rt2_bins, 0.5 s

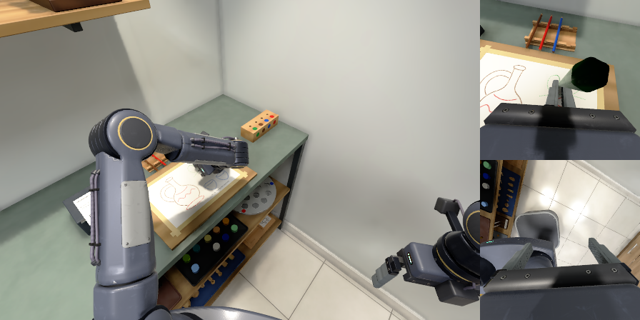R 241 -271 165, 0 0 -100, 0 -100 0, 110. L 575 281 40, 30 72 -63, 92 -38 0, 6. Base. Camera 51 16 628, 69 14 -71, 20 -98 0

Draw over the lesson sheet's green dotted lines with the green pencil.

0 128 128 128 128 128 128 0 122 122 128 128 128 128 255 128 128 128
